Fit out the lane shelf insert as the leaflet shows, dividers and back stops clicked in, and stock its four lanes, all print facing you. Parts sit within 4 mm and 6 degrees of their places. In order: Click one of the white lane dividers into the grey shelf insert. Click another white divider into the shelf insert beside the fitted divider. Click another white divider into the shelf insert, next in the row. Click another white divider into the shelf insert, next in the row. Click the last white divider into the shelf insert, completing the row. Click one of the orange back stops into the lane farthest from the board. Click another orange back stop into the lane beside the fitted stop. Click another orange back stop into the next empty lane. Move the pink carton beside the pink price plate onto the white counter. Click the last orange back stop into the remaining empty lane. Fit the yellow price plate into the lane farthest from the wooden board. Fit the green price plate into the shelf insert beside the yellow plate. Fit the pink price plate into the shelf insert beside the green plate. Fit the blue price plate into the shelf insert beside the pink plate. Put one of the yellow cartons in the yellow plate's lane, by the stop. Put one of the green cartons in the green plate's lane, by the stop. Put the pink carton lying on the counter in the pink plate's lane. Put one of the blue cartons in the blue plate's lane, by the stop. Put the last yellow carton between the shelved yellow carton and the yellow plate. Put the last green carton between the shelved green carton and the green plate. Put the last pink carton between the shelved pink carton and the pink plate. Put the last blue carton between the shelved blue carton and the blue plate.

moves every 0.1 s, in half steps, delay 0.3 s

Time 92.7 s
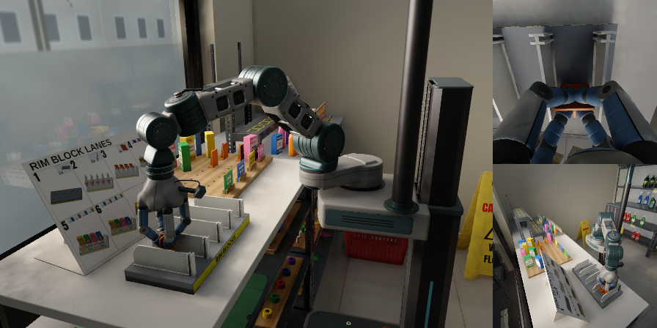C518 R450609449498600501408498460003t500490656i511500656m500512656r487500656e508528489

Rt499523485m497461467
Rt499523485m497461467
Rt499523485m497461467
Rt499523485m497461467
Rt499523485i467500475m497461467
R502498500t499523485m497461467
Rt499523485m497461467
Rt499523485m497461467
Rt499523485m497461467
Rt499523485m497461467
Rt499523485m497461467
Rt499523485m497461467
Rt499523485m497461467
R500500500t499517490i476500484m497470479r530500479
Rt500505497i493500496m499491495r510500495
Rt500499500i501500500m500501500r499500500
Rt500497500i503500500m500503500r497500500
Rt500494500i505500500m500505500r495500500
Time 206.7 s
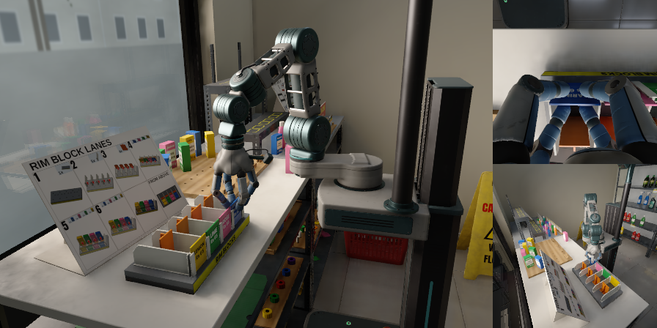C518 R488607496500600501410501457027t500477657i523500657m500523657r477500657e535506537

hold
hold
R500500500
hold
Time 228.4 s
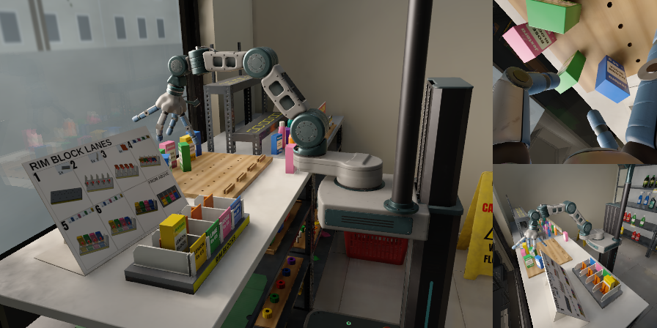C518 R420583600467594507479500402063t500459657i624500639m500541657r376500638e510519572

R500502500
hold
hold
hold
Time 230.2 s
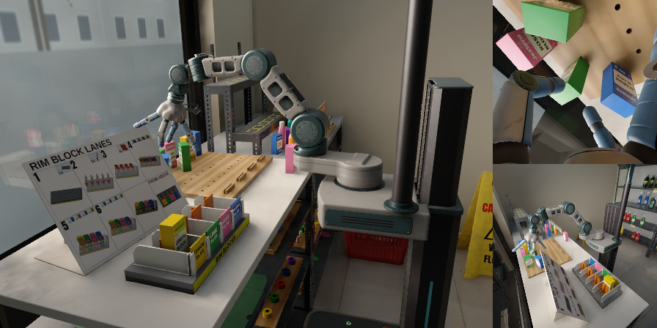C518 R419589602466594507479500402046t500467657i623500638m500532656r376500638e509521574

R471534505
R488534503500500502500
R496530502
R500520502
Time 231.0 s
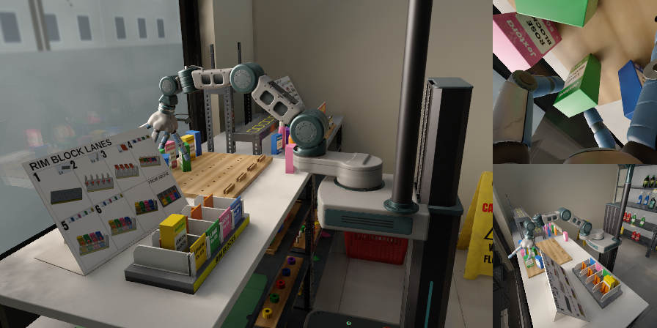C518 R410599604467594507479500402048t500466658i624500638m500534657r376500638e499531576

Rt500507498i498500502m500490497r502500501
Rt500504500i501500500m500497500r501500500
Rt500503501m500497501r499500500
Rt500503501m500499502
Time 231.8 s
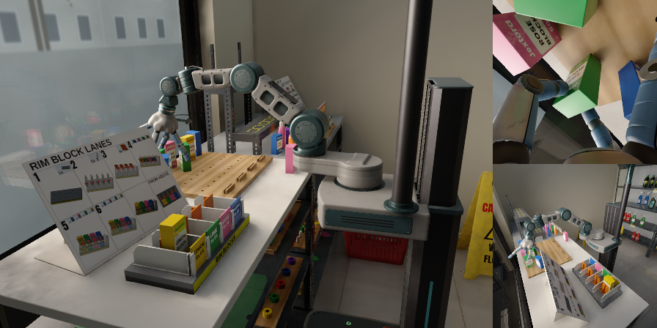C518 R410599604467594507479500402033t500475658i624500638m500526657r376500638e499531576

Rt500512494i493500506m500480489r507500506
Ri493500505m500481490r507500505
Ri493500505m500480490r507500505
Rt500514494i493500505m500478488r507500505
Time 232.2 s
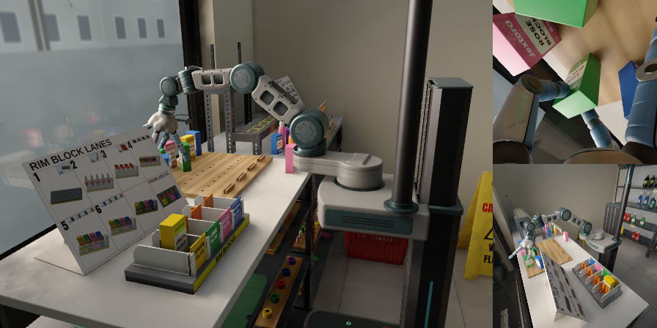C518 R410599604467594507479500402028t500477656i620500642m500524657r380500642e499531576

R500496500t500514493i493500505m500476487r507500505
R500484500i493500505r507500505
R500464500500500502500i494500504r504500503
R504434496501496506500i497500502r501500500
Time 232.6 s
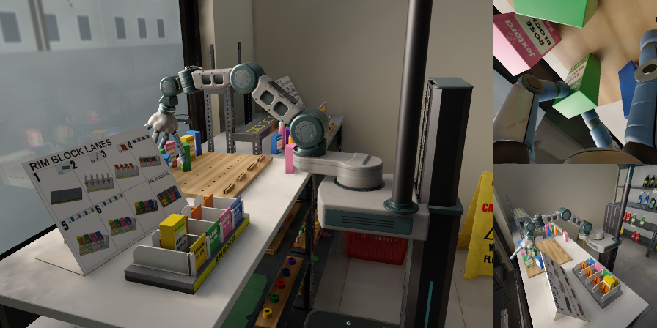C518 R410599604467594507479500402028t500477656i612500648m500524657r389500648e499531576

R509410489503492508500t500515493i500500499m500476486r497500498
R518398478503484508500i501500499m500475486
R525402464503478506500i499500500r497500498
R537414449504474504500i495500502
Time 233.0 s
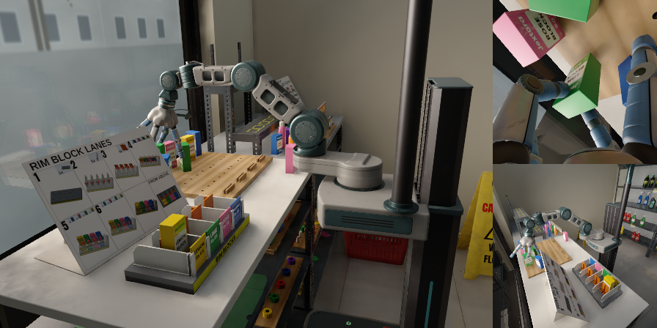C518 R410592604465593507480500402028t500477656i605500653m500524657r394500652e501528576

R548430434504472502500m500474486
R557450423502470502500i495500503
R560468415500468500500
R563484411500468498500
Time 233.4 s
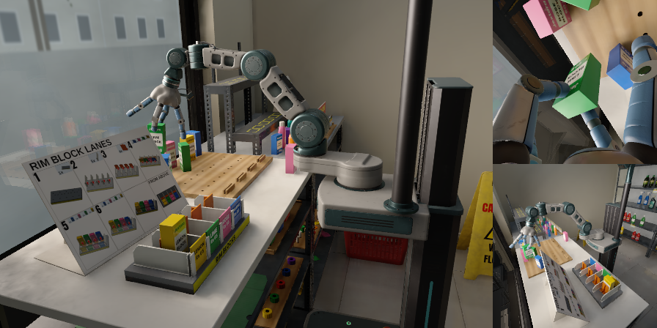C518 R415571597459591505494502400028t500477656i603500653m500524657r391500650e510519573

R563494407500466498500
R561498405500464498500
R559498405500464496500
R555500403500462496500
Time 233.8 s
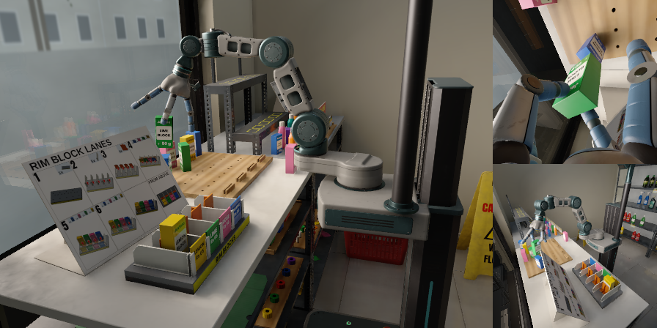C518 R427563580458591497516504401028t500477656i599500656m500524657r391500650e524510567

R550500400500462496500i501500499
R544498398500462496500
R538498395501462494500
R532500395501464494500i498500501
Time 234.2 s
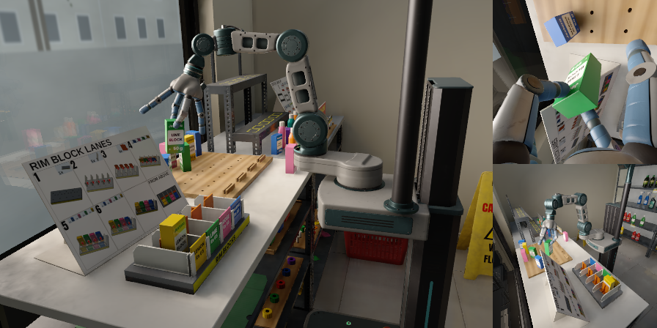C518 R440563559460591487541505409028t500477656i599500656m500524657r391500650e536506562

R526500392500464496500
R522500392500464496500
R520500391500466496500
R518502391500468496500
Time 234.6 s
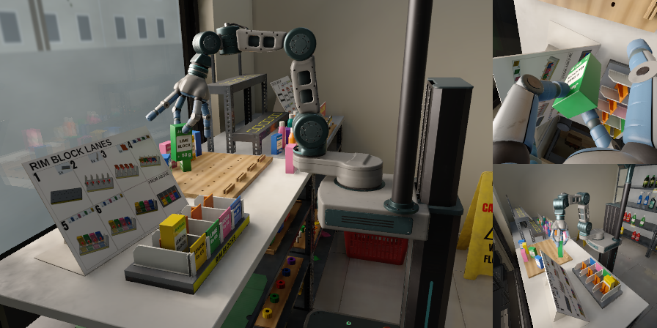C518 R448562537468592479564505423028t500477656i599500655m500524657r391500650e539505558

R518504391498468498500
R518504391498470498500
R518504391500472498500
R518506391500476498500
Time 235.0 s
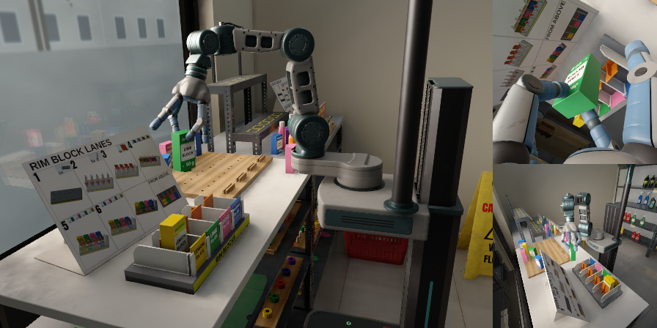C518 R453563514476593473581504442028t500477656i597500656m500524657r391500650e535506552

R518508391500478496500
R518516393500486496500
R516528399500494498500
R514540419
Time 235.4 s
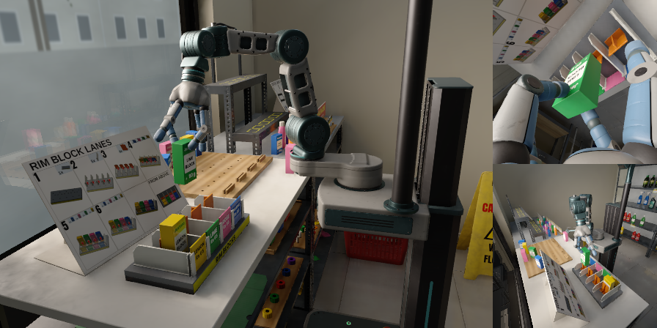C518 R457564491484594469591502460028t500477656i597500656m500524657r391500650e529507543

R509548445500500500500
R505548472
R503540490
R500520500
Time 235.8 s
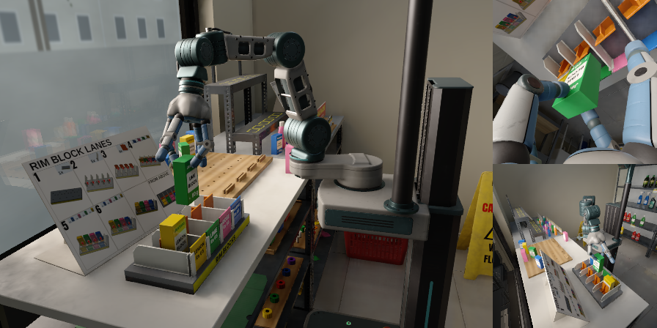C518 R461569470488594468594500466028t500477656i597500656m500524657r391500650e525508532

hold
R500500502500500500500
hold
Rm500474485
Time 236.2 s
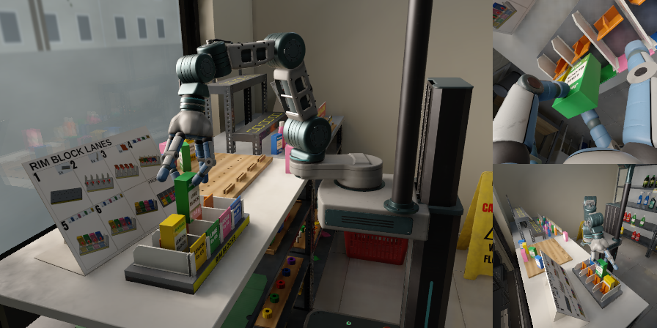C518 R461577466488594468594500466028t500477656i597500656m500524657r391500650e524509530

R500506500
R500518500498500498500
R498536500
R498554502
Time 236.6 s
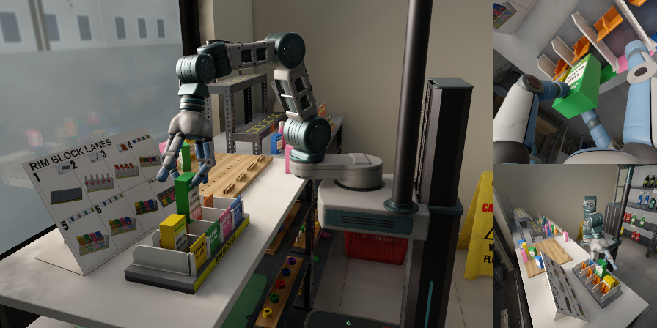C518 R461578466488594468594500466028t500477656i597500656m500524657r391500650e524509530

R500564500m500473484
R502564500
R502552502
R500536502
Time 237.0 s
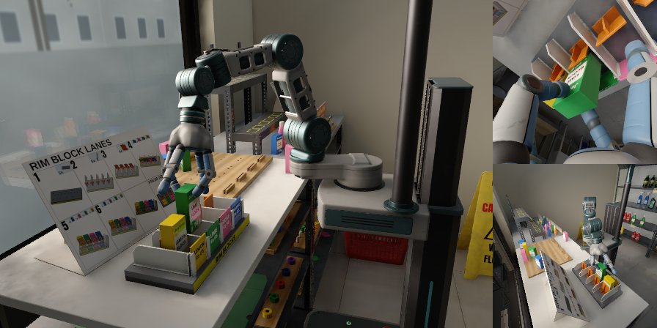C518 R461587466490594468594499466028t500477656i597500656m500524656r391500650e523510530

R500518500
R500506500
hold
hold
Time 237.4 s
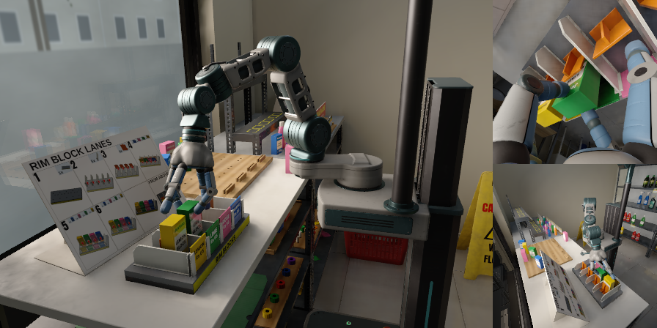C518 R461597466490594468594499466028t500477656i597500656m500524656r391500650e521511528

Rt500508497m500485493
Rt500501500m500501500
Rt500498500m500502500
Rt500496500m500504500
Rt500488500i508500496m500510500r496500497
Rt500480500i515500491m500520500r493500495
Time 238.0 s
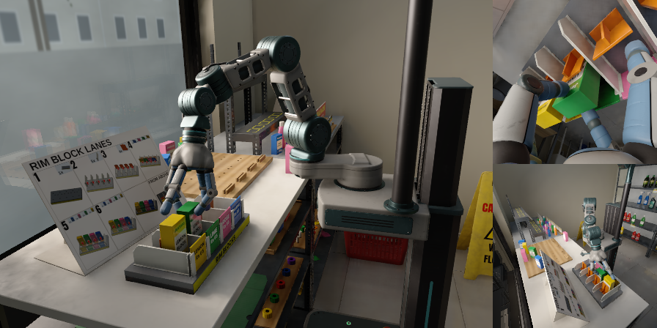C518 R461597466489594468594499466031t500476657i597500656m500526657r391500650e521511528

Ri519500488m500516500r490500492
Rt500491500i516500488m500510500r491500492
Ri512500491r494500495
Ri508500493r495500495
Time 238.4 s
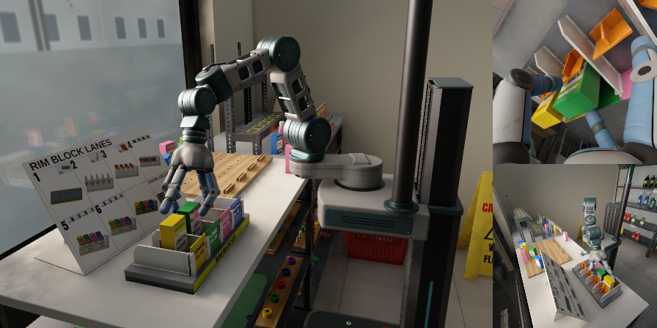C518 R461597466489594468594499466061t500460657i607500651m500540657r386500647e521511528

Ri505500496
hold
Rr498500499
hold
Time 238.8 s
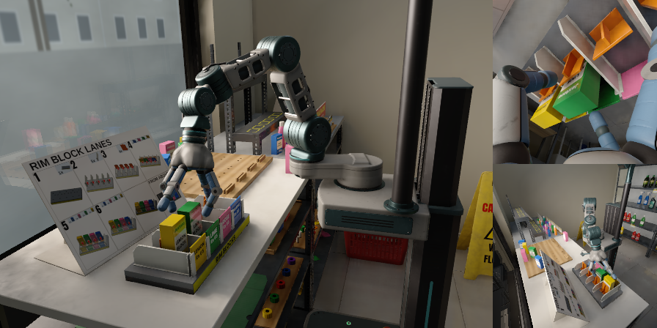C518 R461597466489594468594499466071t500455657i622500640m500545657r378500640e521511528

R500490500
R500474500
R502456502
R505440509
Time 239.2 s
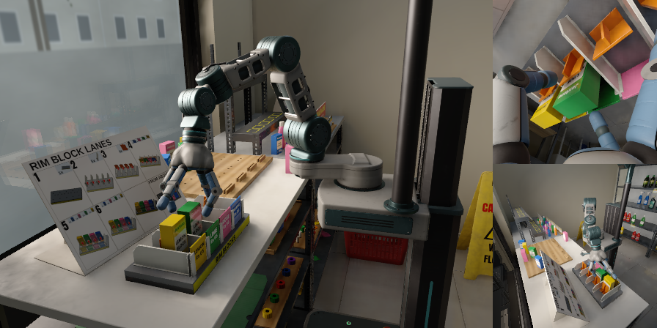C518 R461597466489594468594499466071t500455657i624500638m500545657r376500638e521511528

R514436525500502500500
R523442550500508498500
R537454572500514496500
R546466589500520496500
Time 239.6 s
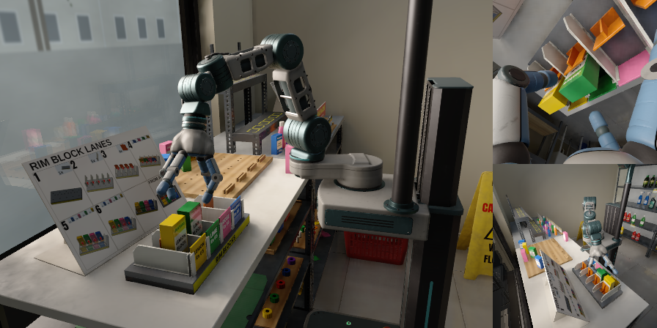C518 R462589466489594468594499466072t500455657i624500638m500545657r376500638e523509530

R551476597502524496500e571488573
R553484601502526496500
R553490601502528496500
R553494601503528494500
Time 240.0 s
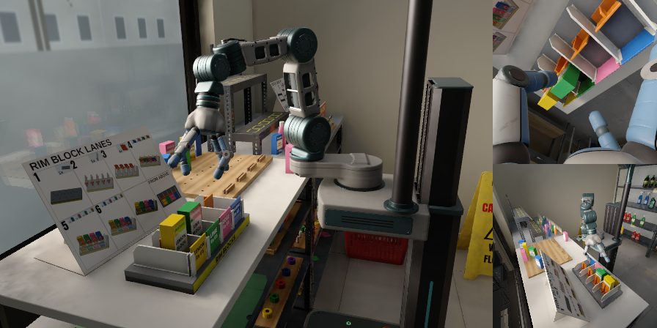C518 R468578480487594469590498457072t500455657i624500638m500545657r376500638e535506541

R553496601503530494500
R553498601503532494500
R555498602505534494500
R553498601505534494500
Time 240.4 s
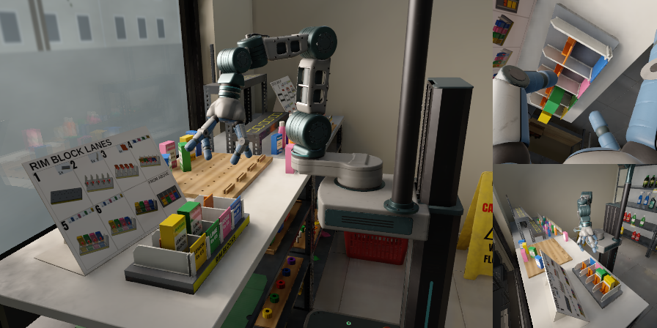C518 R479576502483595473580497440072t500455657i624500638m500545657r376500638e551505556

R553500601503534494500
R553500603503534494500
R553500601505536494500
R553502601505536494500
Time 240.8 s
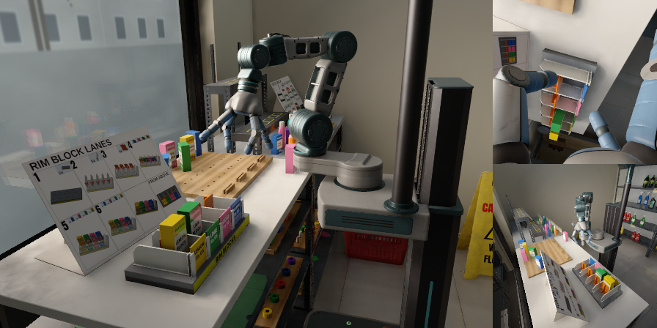C518 R492575526479596479560496420072t500455657i624500638m500545657r376500638e569509565

R551506601503536494500
R553508603503536494500
R553508601503536494500
R500500500500500500500
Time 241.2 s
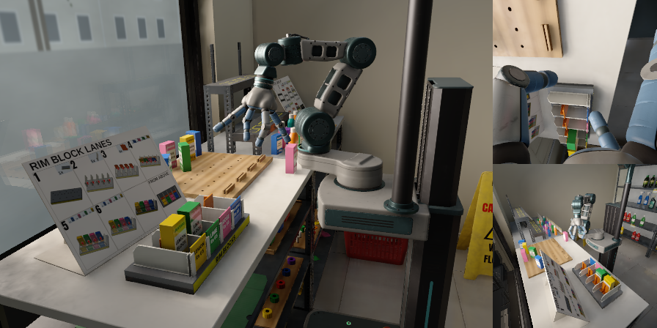C518 R503575547478596486538496407072t500455657i624500638m500545657r376500638e586514569

hold
hold
hold
hold
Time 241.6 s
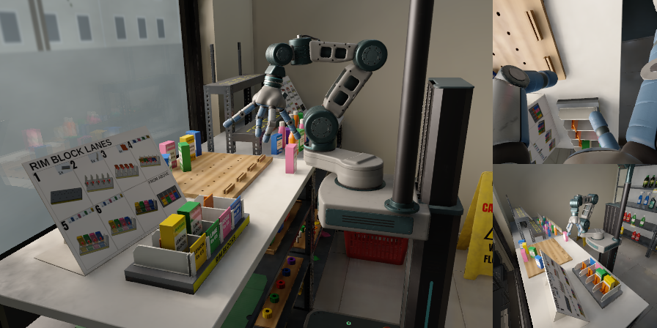C518 R508576557477597489527495404072t500455657i624500638m500545657r376500638e594516567

R496500500
R485500507500502500500
R474500522500506500500
R452500538500512498500
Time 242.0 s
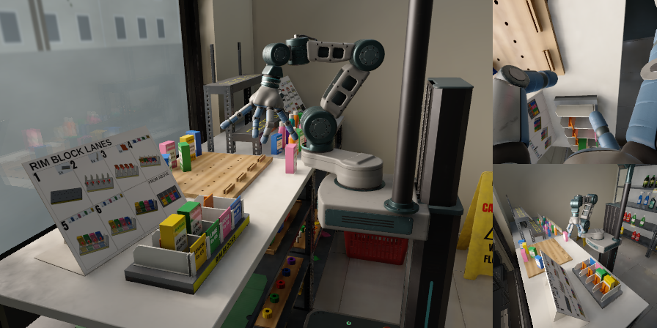C518 R507576556478597489528496404072t500455657i624500638m500545657r376500638e593516568

R439500555502518498500
R451502576502522498500
R475504590502524498500
R507504597502524498500
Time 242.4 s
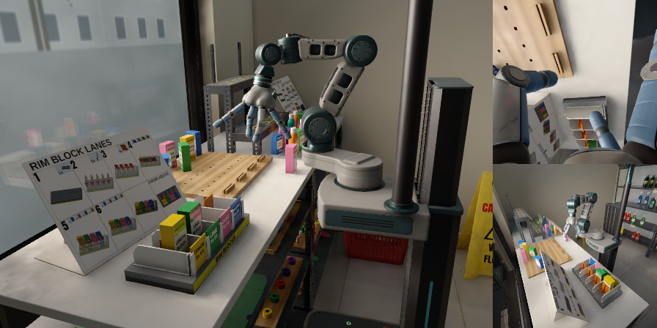C518 R501576560478597490524495403072t500455657i624500638m500545657r376500638e587512566

R531504599504522498500
R545506597504522498500
R552508593502522498500
R558510588502522498500
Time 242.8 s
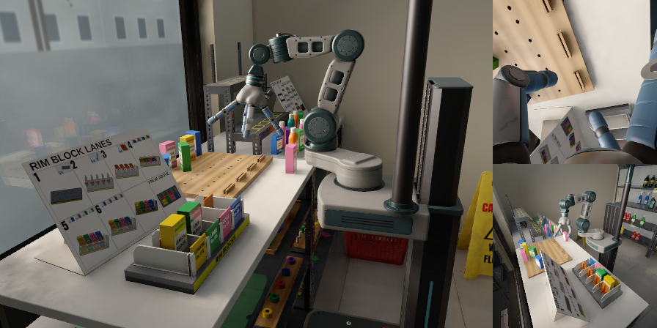C518 R496577581479598495506496400072t500455657i624500638m500545657r376500638e579508566

R565512580502522498500
R572514569502520496500
R577516559502520496500
R580516550502520496500
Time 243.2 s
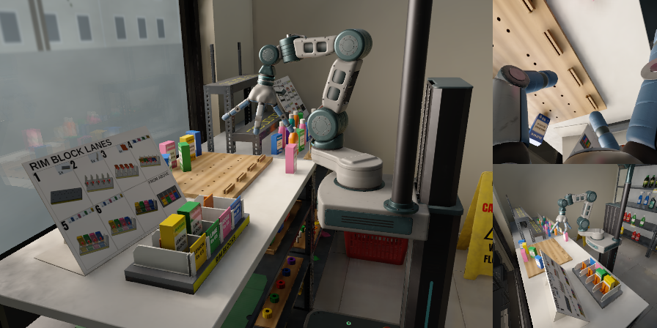C518 R506578598480598499492497400072t500455657i624500638m500545657r376500638e582508565

R584518544502520496500
R581524540502518496500
R571530535502518496500
R552538525
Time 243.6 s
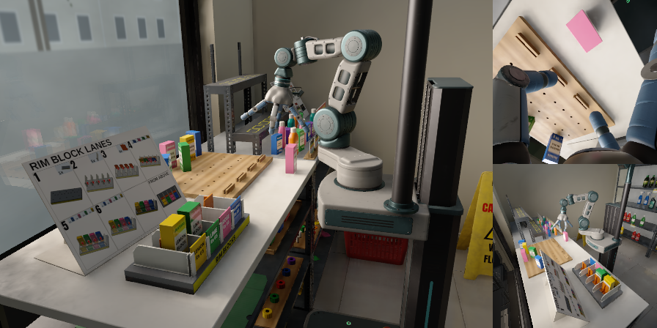C518 R522582611481598503477498403072t500455657i624500638m500545657r376500638e588509563

R531546515
R515544507
R508536503
R504520500
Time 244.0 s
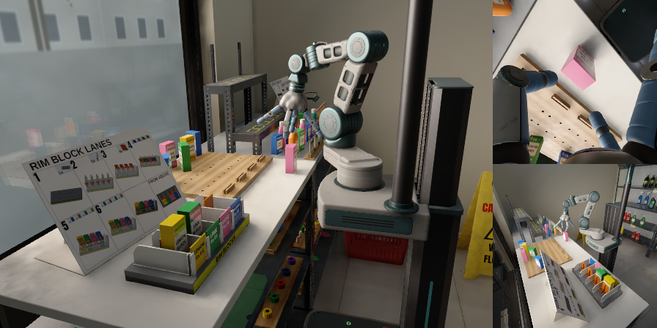C518 R538589619484598505466500406072t500455657i624500638m500545657r376500638e591509560

hold
hold
R500500500500502500500
hold
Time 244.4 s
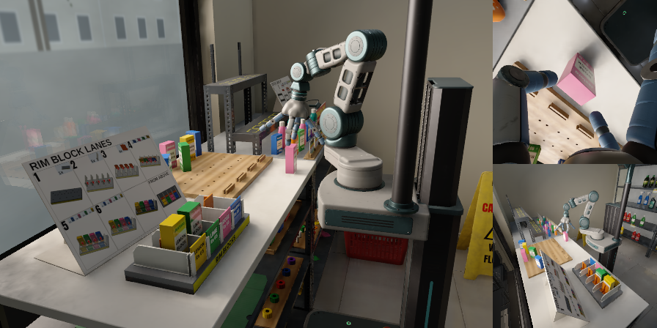C518 R539596620484599506466500406072t500455657i624500638m500545657r376500638e591509562

hold
R500514500
R500528500
R500536500
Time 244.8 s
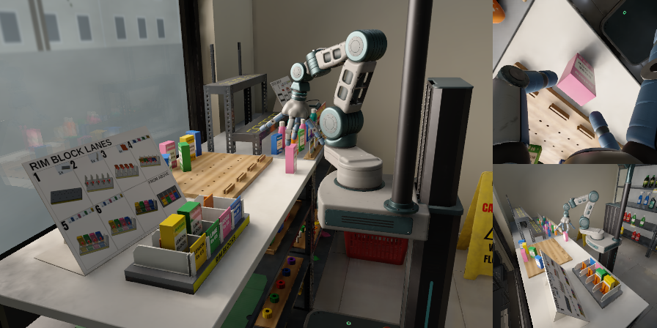C518 R540596620484599506465500406072t500455657i624500638m500545657r376500638e591509562

R500534498e506494521
R500520498e512496517
R502506500e509498507
Re504500500
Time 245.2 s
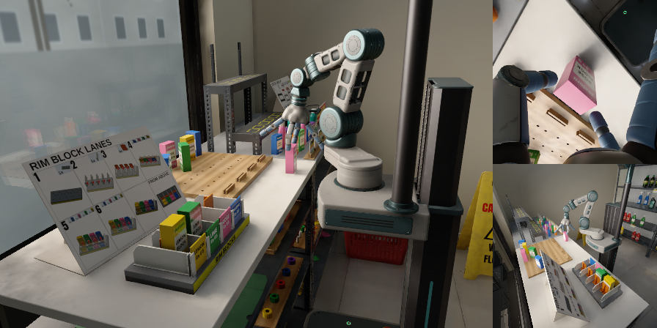C518 R539602620484599506465500406072t500455657i624500638m500545657r376500638e589508563

hold
hold
Rt500510501m500490501
Rt500506499i499500501m500490498r501500501
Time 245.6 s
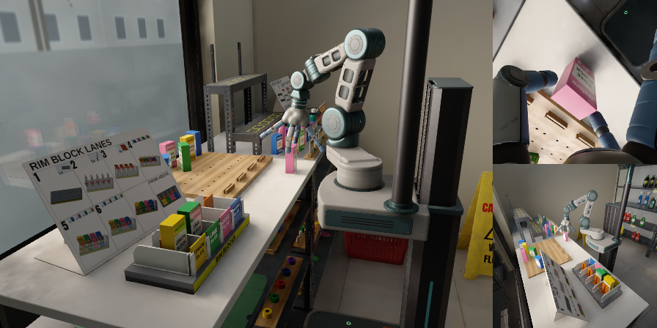C518 R540603620484599506465500406072t500455657i624500638m500545657r376500638e591507566

Rt500503500i501500500m500497500r500500499
Rt500502500m500497500r500500499
Rt500514496i497500503m500481494r503500503
Rt500524490i495500505m500465484r504500504
Rt500527488i493500506m500460479r507500505
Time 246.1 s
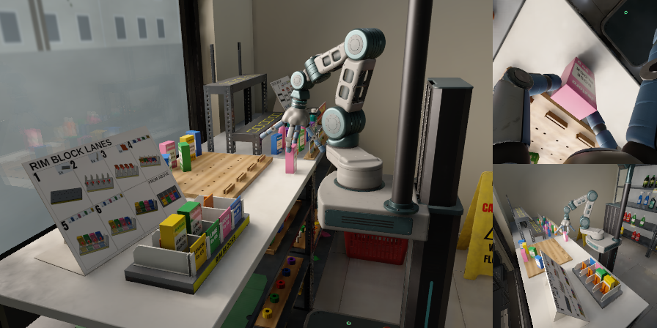C518 R540603620484599506465500406058t500461657i623500639m500538656r377500639e591508566

Rt500523491i493500506m500464482r507500505
Rt500520492i493500505m500466484r507500505
Rt500519493i493500505m500468485r507500505
Rt500518493i493500505m500469486r507500505
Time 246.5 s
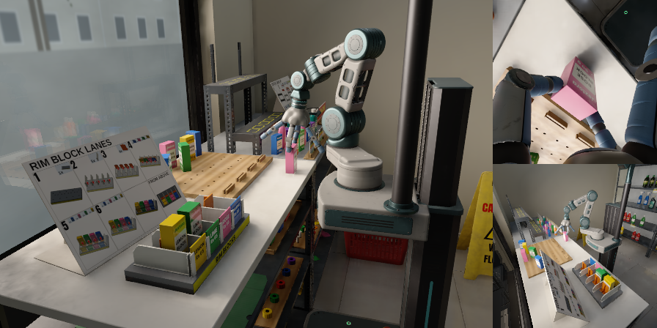C518 R540603620484599506465500406051t500465656i619500642m500536657r380500642e591508566

Ri493500505m500470486r507500505
Ri494500504r507500504
R500496500t500517494i497500502r507500504
R500484500i500500499r508500504
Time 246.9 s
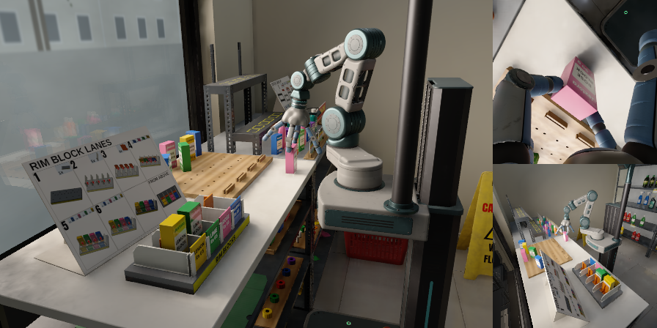C518 R540603620484599506465500406052t500465656i611500649m500536657r389500648e591508566

R496468500i500500499
R476448494i498500501m500471487r505500503
R453436486i494500503
R428438479i493500504
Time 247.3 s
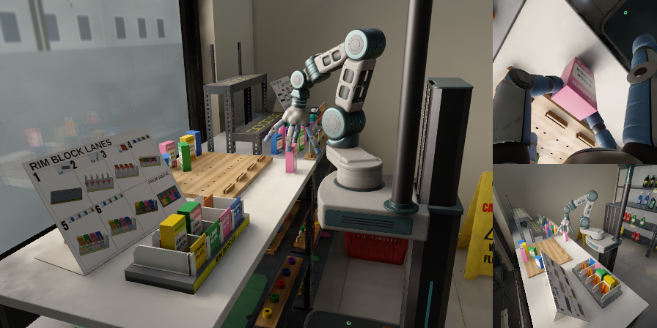C518 R540602620484599506465500406052t500465656i606500652m500536657r397500653e591508565

R412444474
R404452469
R403456463
R406462451498500502500
